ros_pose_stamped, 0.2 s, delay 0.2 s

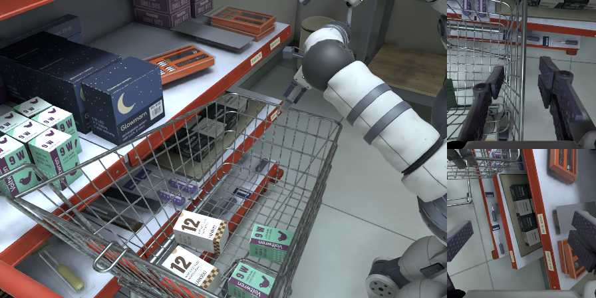R 449 -341 488, 59 36 -73, 81 -27 52, 120. L 442 -145 335, 42 -7 -90, 2 -100 8, 47. Camera 144 797 939, 37 -69 -62, -89 -47 0
right_pose: {position: {x: 0.4489, y: -0.3407, z: 0.4877}, orientation: {x: 0.708, y: 0.601, z: 0.366, w: 0.058}}
right_gripper: {position: 0.1200}
left_pose: {position: {x: 0.4419, y: -0.1452, z: 0.3350}, orientation: {x: 0.975, y: 0.017, z: 0.217, w: 0.038}}
left_gripper: {position: 0.0470}

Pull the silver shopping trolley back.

right_pose: {position: {x: 0.4489, y: -0.3405, z: 0.4873}, orientation: {x: 0.708, y: 0.601, z: 0.367, w: 0.057}}
left_pose: {position: {x: 0.4558, y: -0.1481, z: 0.3023}, orientation: {x: 0.975, y: 0.018, z: 0.217, w: 0.040}}
left_gripper: {position: 0.0400}
